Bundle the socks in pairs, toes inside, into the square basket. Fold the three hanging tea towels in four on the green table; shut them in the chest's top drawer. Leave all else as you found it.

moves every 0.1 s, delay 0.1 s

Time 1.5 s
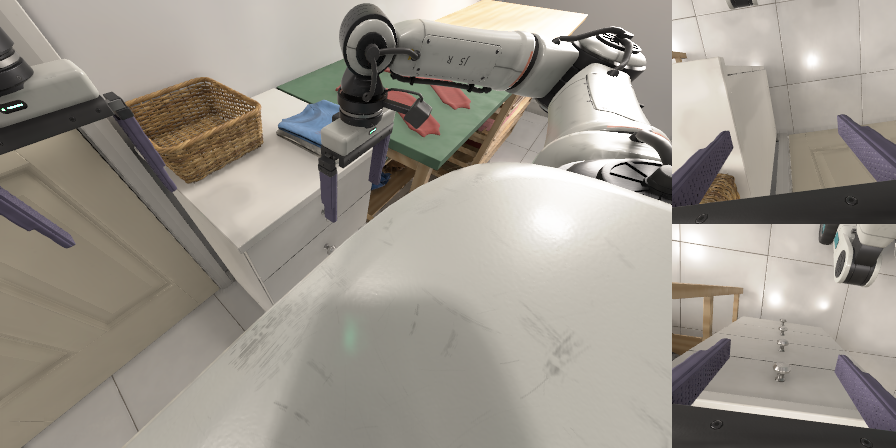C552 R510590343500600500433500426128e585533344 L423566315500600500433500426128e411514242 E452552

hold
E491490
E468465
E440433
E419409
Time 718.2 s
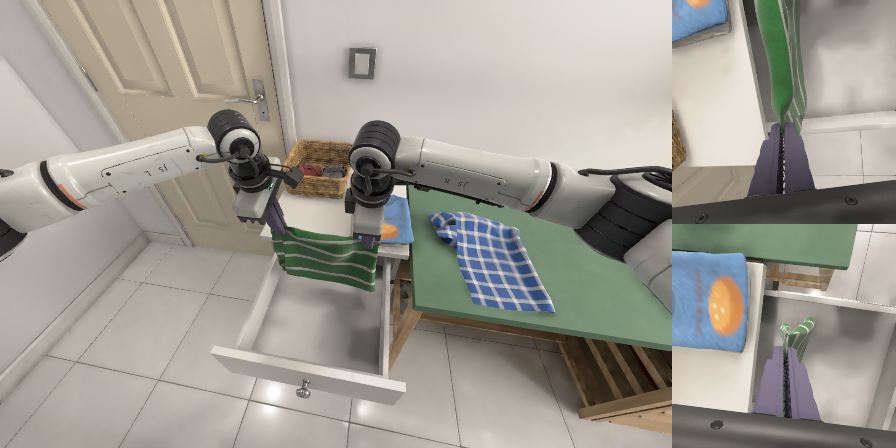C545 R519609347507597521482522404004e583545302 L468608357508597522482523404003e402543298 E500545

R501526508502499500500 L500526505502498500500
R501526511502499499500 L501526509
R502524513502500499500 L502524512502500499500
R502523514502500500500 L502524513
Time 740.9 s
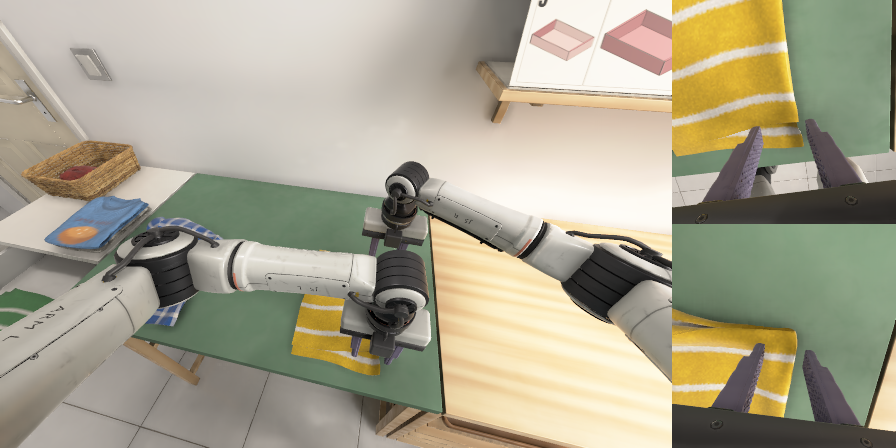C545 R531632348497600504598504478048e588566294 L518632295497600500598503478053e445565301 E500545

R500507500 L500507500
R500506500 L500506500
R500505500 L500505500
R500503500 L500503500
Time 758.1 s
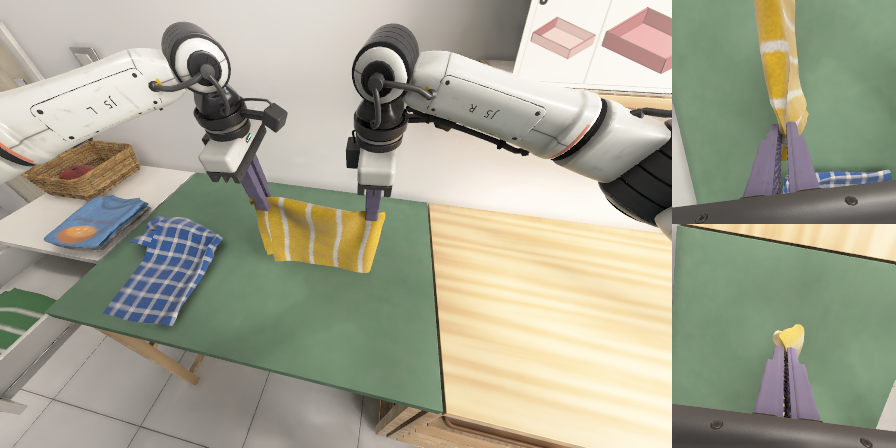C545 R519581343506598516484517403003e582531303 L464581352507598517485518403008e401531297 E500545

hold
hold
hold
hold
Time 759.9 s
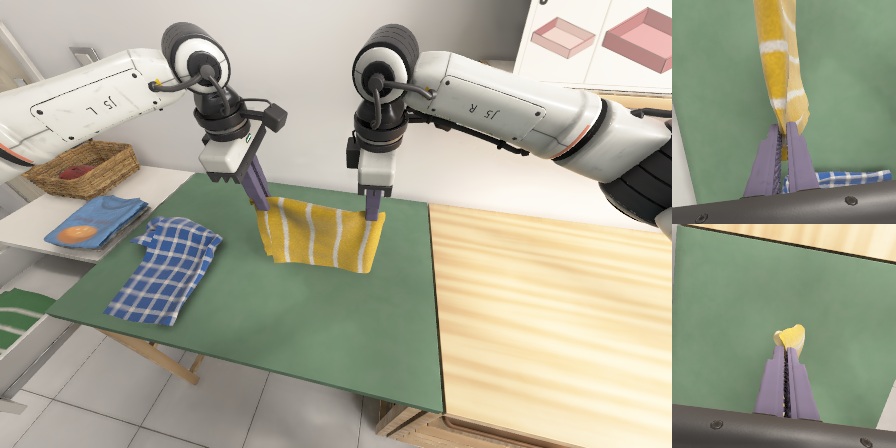C546 R519581343506598516485517403003e582530302 L464581352507598517485518403008e401531296 E500545

L500498498 B462500500
B451500499
B444500499
B441500500
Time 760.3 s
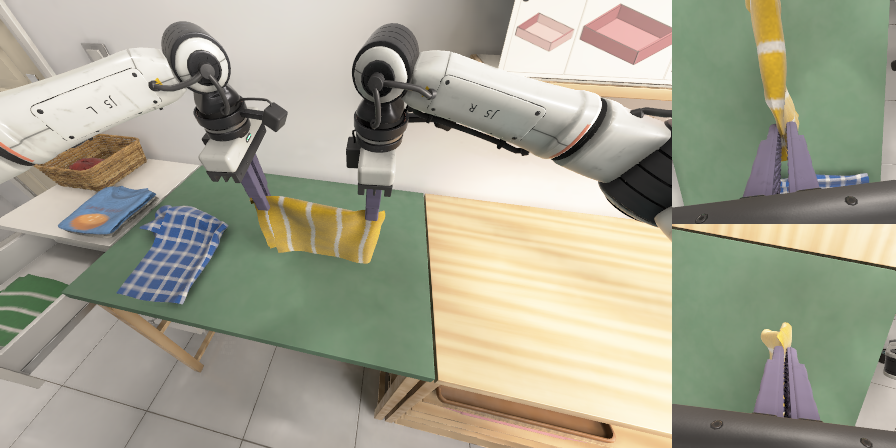C545 R519581343506598516485517403003e582531300 L464581352507598517485518403008e401531294 E500545

B442500500
B446500500
B454500500
B464500499
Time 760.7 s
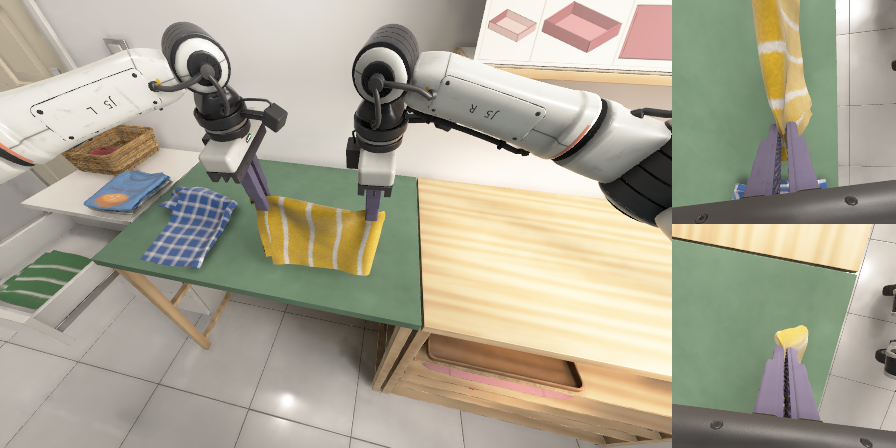C545 R519581344506598517485518403003e582531301 L464581352507598517485518403008e401531295 E500545

B477500499
B491500500
B499500504
B501500510
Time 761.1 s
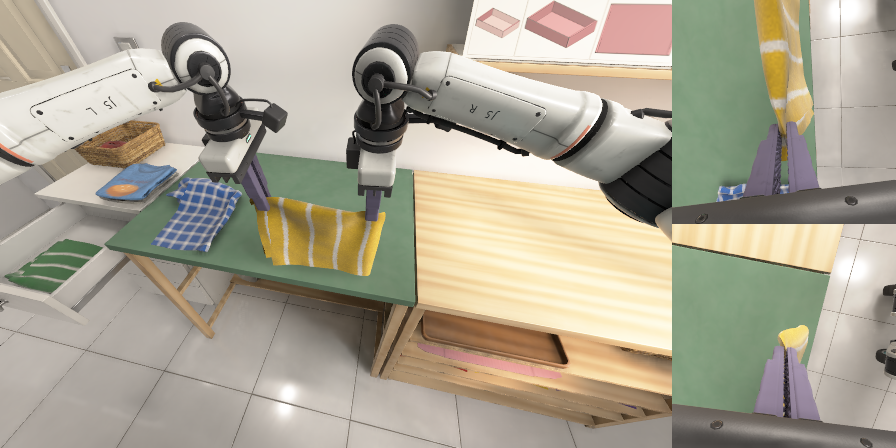C545 R519581344506598517485518403003e582531304 L464581352507598517485518403008e400531297 E500545

B501500518
B500500525
R499500500 L499500500 B499500532
B499500540
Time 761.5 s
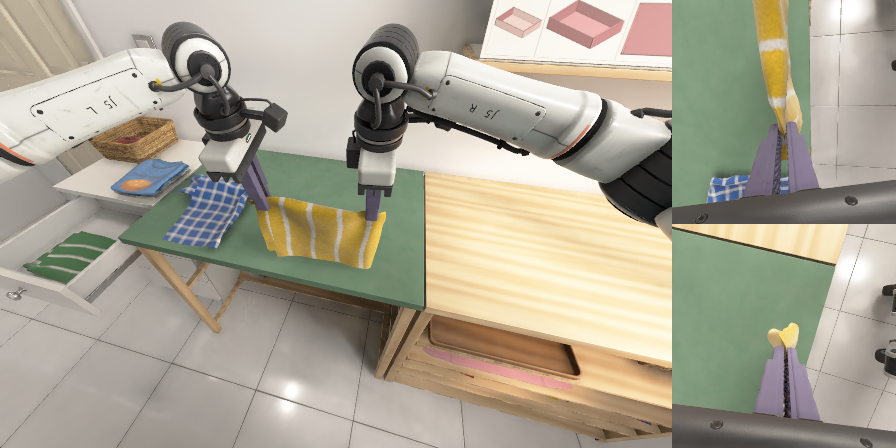C545 R519581343506598516485517403003e581531304 L464581352507598517485518403008e399531296 E500545

B500500546
L499500500 B500500552
L499500500 B500500558
R499500500 B500500563
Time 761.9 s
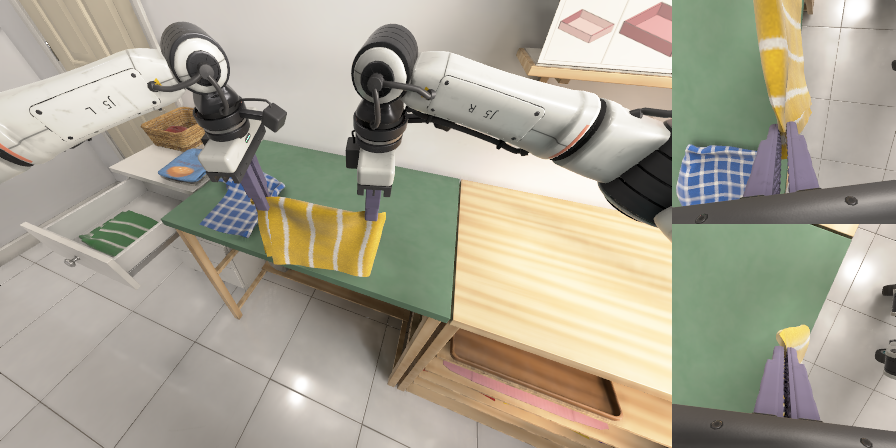C545 R518581343506598516484517403003e579531305 L464581352507598517485518403008e398531294 E500545

B500500567
B500500571
B500500575
B500500578
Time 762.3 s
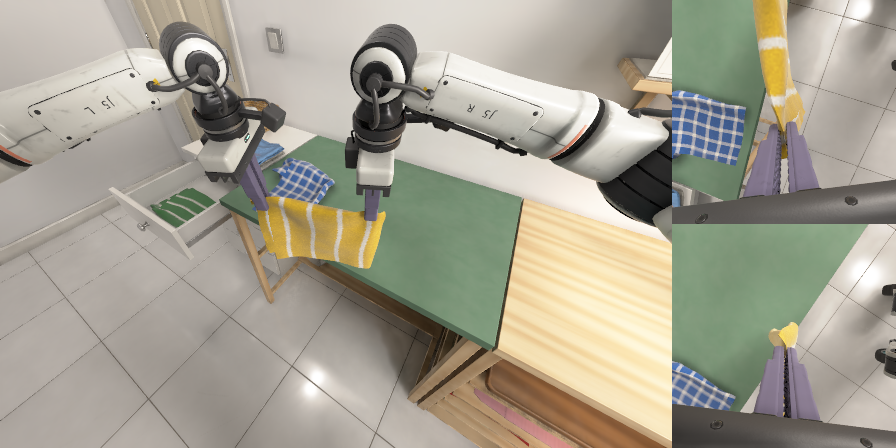C545 R518581343506598516484517403003e579531306 L464581352507598517485518403008e398531294 E500545

L499500500 B500500579
B500500580
R500499500 B500500581
B500500581
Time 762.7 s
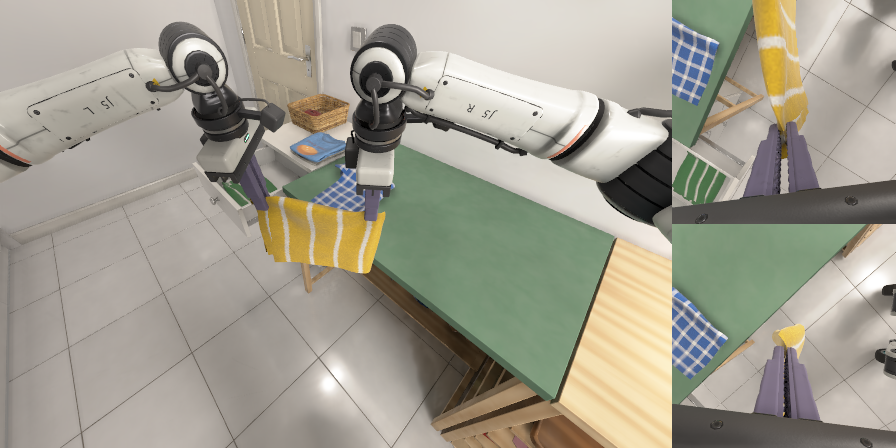C545 R518581343506598516484517403003e579530306 L464581352507598517485518403008e398531294 E500545

B500500580
B500500579
B500500576
B500500573
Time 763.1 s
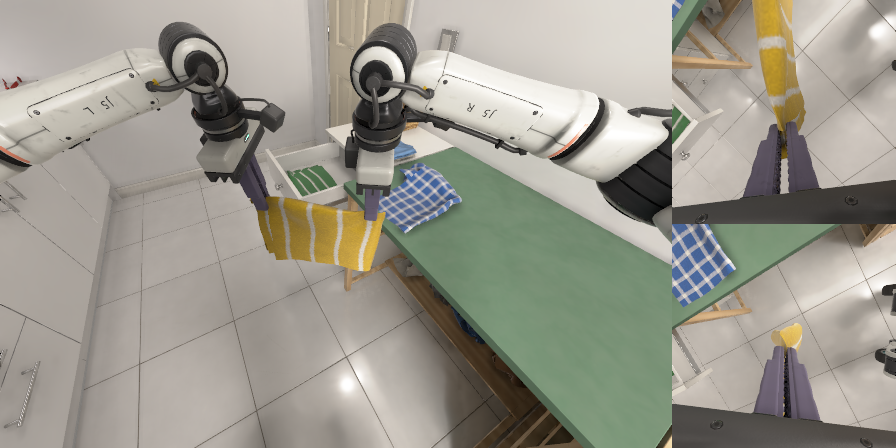C545 R518581343506598516484517403003e579530306 L464581352507598517485518403008e398531294 E500545

B500500569
B500500565
B500500560
B500500555
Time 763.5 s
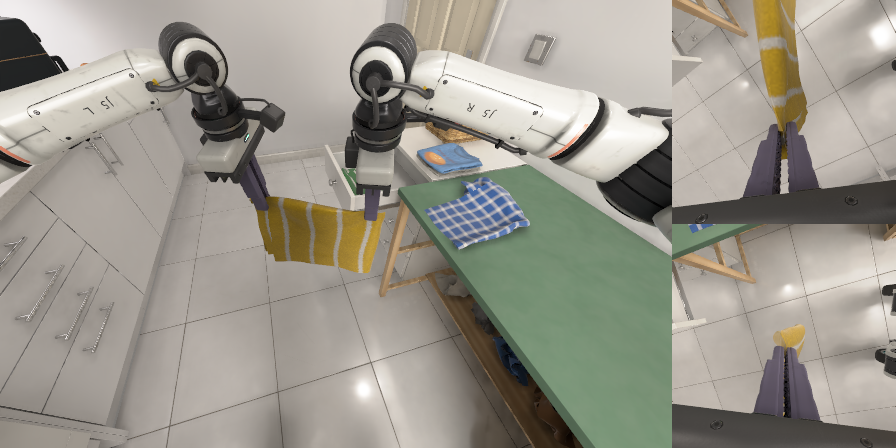C545 R518581343506598516484517403003e579530305 L464581352507598517485518403008e398531295 E500545

L501500500 B500500549
R501500500 B500500542
B500500535
B500500528
